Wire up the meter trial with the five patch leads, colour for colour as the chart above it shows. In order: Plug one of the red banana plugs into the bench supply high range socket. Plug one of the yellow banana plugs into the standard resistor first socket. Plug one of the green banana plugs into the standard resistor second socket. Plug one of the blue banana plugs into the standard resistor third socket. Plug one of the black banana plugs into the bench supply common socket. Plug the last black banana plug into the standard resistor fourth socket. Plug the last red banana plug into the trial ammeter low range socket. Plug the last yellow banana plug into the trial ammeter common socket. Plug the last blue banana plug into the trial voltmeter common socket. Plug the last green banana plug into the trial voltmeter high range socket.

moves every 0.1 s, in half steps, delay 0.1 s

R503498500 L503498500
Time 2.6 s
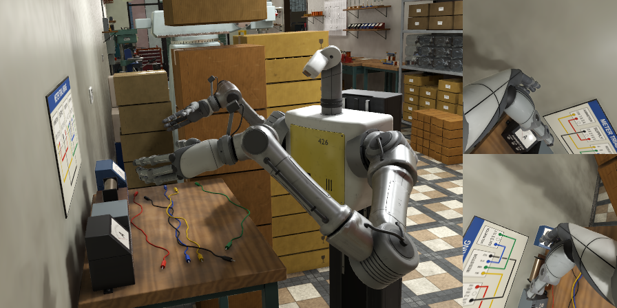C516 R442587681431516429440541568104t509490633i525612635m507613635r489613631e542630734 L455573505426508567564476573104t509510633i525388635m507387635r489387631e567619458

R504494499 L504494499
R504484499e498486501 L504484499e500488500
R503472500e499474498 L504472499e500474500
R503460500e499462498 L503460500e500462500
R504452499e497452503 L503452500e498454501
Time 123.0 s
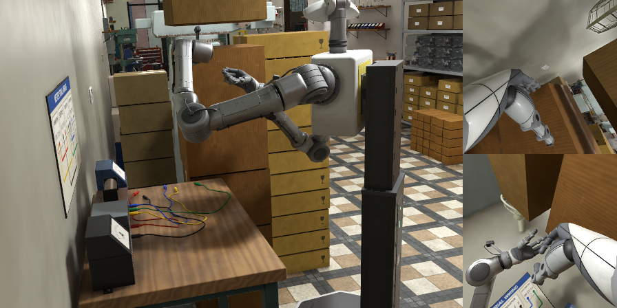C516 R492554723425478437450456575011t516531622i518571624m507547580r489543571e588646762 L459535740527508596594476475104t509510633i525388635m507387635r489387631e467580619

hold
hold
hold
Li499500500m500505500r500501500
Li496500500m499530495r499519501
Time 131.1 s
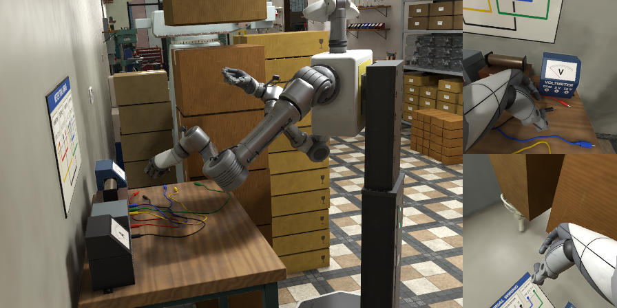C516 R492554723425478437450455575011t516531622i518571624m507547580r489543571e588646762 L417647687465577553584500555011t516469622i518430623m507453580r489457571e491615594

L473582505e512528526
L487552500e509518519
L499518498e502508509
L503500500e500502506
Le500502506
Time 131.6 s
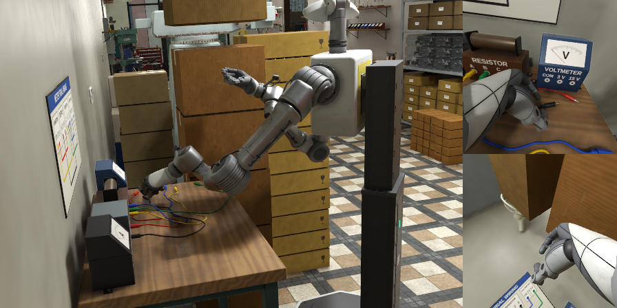C516 R492554723425478437450455575011t516531622i518571624m507547580r489543571e588646762 L412661687465577554583500555011t516469622i518430623m507453580r489457571e493619597

hold
hold
L491504508
L479512515500502500500
L474514519500504500500
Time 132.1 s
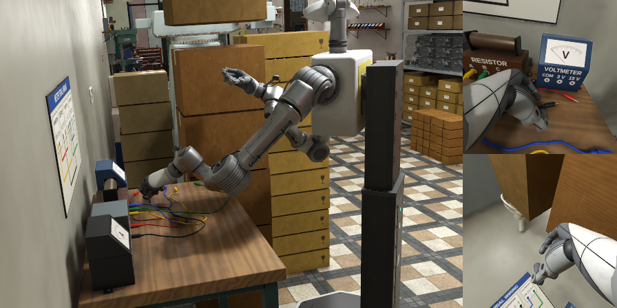C516 R492554723425478437450455575011t516531622i518571624m507547580r489543571e588646762 L410662689465577554584500555011t516469622i518430623m507453580r489457571e493619600

L478514517500504503500e488498526
L485518513
L492522507
L498518504500500500500
L501510502
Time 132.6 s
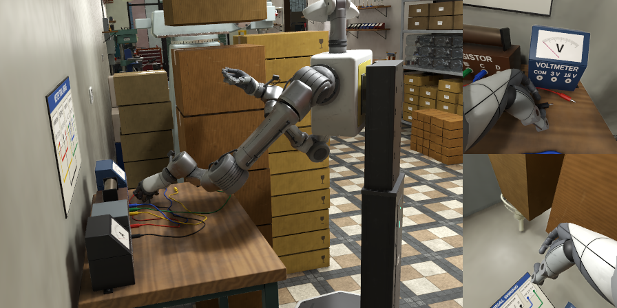C516 R492554723425478437450455575011t516531622i518571624m507547580r489543571e588646762 L405668692466577554585500553011t516469622i518430623m507453580r489457571e492620604

L503504500
hold
hold
hold
Lt500499500i500502500
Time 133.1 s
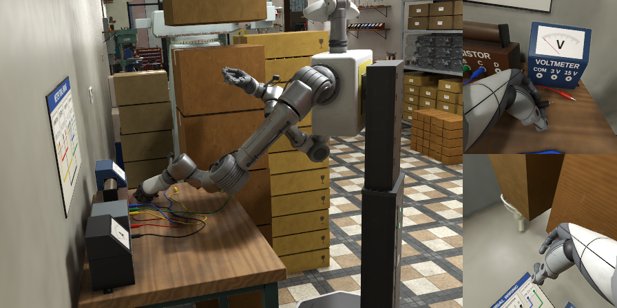C516 R492554723425478437450455575011t516531622i518571624m507547580r489543571e588646762 L405668692466576555585500553011t517469622i518430623m507453580r489457571e492620605

Lt500496500i500504500
Li500504500
Lt500496500i500505500
Lt501496500i501505500
Li501505500
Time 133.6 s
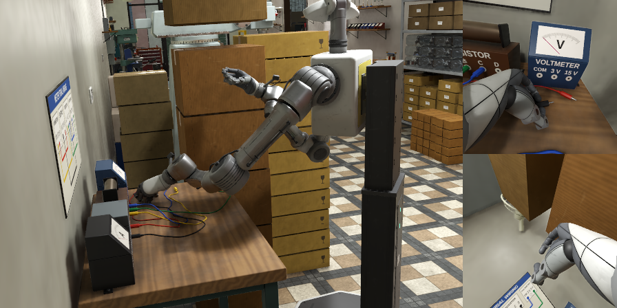C516 R492554723425478437450455575011t516531622i518571624m507547580r489543571e588646762 L405669692466577554585500553004t517464622i519436624m507453580r489457571e492620605

Lt501496500i501505500
Lt500500501i500501499
Lt500495499i500505498m500500499r500500499
Lt501491497i501509495m500500496r500500497
Lt501489496i502511495
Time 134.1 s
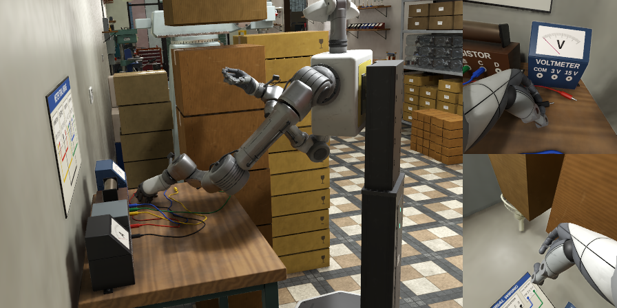C516 R492554723425478437450455575011t516531622i518571624m507547580r489543571e588646762 L405669692466577554585500553001t518463622i519439623m507453578r489457570e492620604

Lt501490497m500500497r500500497
Lt501490497m500500497r500500497
Lt501490497m500500497r500500497
Lt501490497m500500497r500500497
L501494502t501490497m500500497r500499497
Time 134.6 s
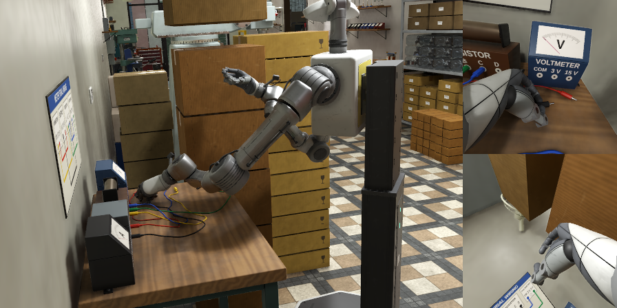C516 R492554723425478437450455575011t516531622i518571624m507547580r489543571e588646762 L405669692466577554585500553000t518462622i519439623m507453574r489457566e492620605

L501478502
L506460500500496500500t500492497i501508496m500500497r500499497
L520456501498486501500t500495499i500505498m500500497r500499497e495496507
L533462501498474504500t500496499m500499498e501508520
L534468497498466504500t500494498i501506497m500499498r500498499e505518530
